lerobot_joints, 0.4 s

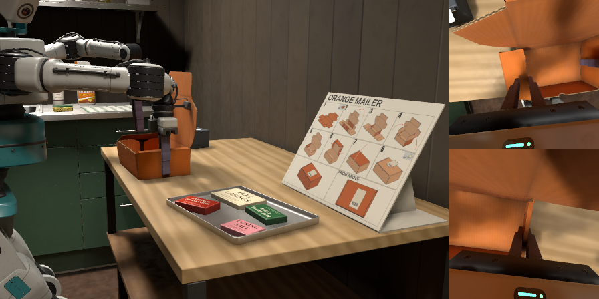R joints 86 41 -92 102 86 -86 69, 458 -176 844, 0 0 -100, -13 -99 0, 9. L joints 107 24 -102 95 102 -81 61, 476 67 945, 7 -4 -100, -14 -99 3, 24. Torso joints 320. Base. Camera -113 -1413 1169, 53 83 -19, 84 -54 0
{"right_j1.pos": 85.9, "right_j2.pos": 40.6, "right_j3.pos": -92.3, "right_j4.pos": 101.9, "right_j5.pos": 85.8, "right_j6.pos": -86.0, "right_j7.pos": 68.8, "right_grip.pos": 7, "left_j1.pos": 107.2, "left_j2.pos": 23.9, "left_j3.pos": -101.7, "left_j4.pos": 94.7, "left_j5.pos": 102.3, "left_j6.pos": -80.7, "left_j7.pos": 60.8, "left_grip.pos": 19, "t1.pos": 320.3, "forward.pos": 0.0, "left.pos": 0.0, "turn_left.pos": 0.0}

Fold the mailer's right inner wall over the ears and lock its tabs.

{"right_j1.pos": 85.9, "right_j2.pos": 40.6, "right_j3.pos": -92.3, "right_j4.pos": 101.9, "right_j5.pos": 85.8, "right_j6.pos": -85.9, "right_j7.pos": 68.8, "right_grip.pos": 6, "left_j1.pos": 108.7, "left_j2.pos": 24.9, "left_j3.pos": -99.5, "left_j4.pos": 112.7, "left_j5.pos": 88.3, "left_j6.pos": -69.0, "left_j7.pos": 77.8, "left_grip.pos": 14, "t1.pos": 320.4, "forward.pos": 0.0, "left.pos": -0.1, "turn_left.pos": 0.0}
